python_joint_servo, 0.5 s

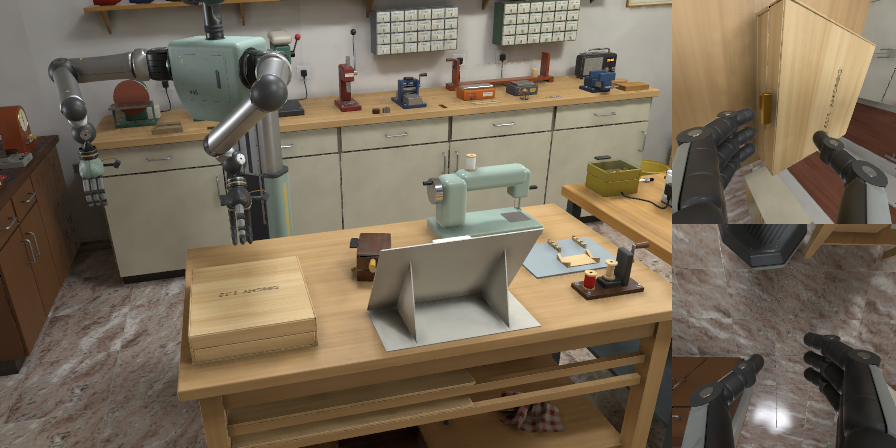R joints 91 61 -109 121 -73 -9 104, 418 -301 959, 1 0 -100, 72 70 1, 45, tips 0 -32 145, 23 31 147, 0 30 147, -23 30 146. L joints 93 35 -135 129 -83 -52 54, 436 319 937, 48 37 -80, 61 51 61, 66, tips 0 43 145, 23 -41 147, 0 -41 147, -23 -41 147. Torso joints 845. Base. Camera 1675 1316 1675, -80 -44 -41, -46 89 -4
right.servo_j([1.587, 1.069, -1.905, 2.103, -1.281, -0.161, 1.808])
right.gripper.move(0.045)
right.move_thumb(0.000, -0.032, 0.145)
right.move_index(0.023, 0.031, 0.147)
right.move_middle(0.000, 0.030, 0.147)
right.move_ring(-0.023, 0.030, 0.146)
left.servo_j([1.631, 0.617, -2.365, 2.248, -1.453, -0.906, 0.936])
left.gripper.move(0.066)
left.move_thumb(0.000, 0.043, 0.145)
left.move_index(0.023, -0.041, 0.147)
left.move_middle(0.000, -0.041, 0.147)
left.move_ring(-0.023, -0.041, 0.147)
torso.move(0.845)
base.move(0.000, 0.000, 0.000)

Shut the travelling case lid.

finish()
